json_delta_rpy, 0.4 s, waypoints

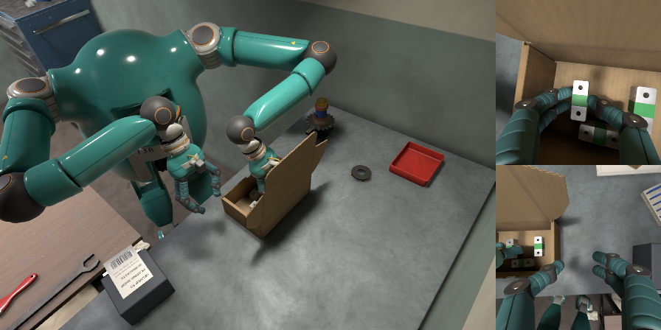R 413 37 1007, 36 12 -93, 33 -94 1, 41, tips 0 -30 146, 12 29 147, -12 29 147. L 386 251 884, 20 31 -93, 40 -89 -21, 23, tips 0 21 144, 12 -17 146, -12 -21 147. Base. Camera 903 -45 1614, -64 26 -72, 47 88 -10

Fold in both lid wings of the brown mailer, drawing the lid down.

{"right": {"position": {"x": -0.1, "y": -0.3, "z": 0.1}, "thumb": {"thumb_x": 0.0, "thumb_y": 0.4, "thumb_z": 0.0}, "index": {"index_x": 0.0, "index_y": -0.4, "index_z": -0.1}, "middle": {"middle_x": 0.0, "middle_y": -0.4, "middle_z": -0.1}}, "left": {"position": {"x": -22.7, "y": -8.0, "z": 90.9}, "rotation": {"roll": -0.6, "pitch": 1.6, "yaw": -4.7}, "grip": 0.29, "thumb": {"thumb_x": 0.0, "thumb_y": 6.8, "thumb_z": 1.0}, "index": {"index_x": 0.0, "index_y": -8.8, "index_z": 1.0}, "middle": {"middle_x": 0.0, "middle_y": -5.5, "middle_z": -0.5}}, "base": {"forward": 0.1, "left": 0.0, "turn_left": 0.0}}
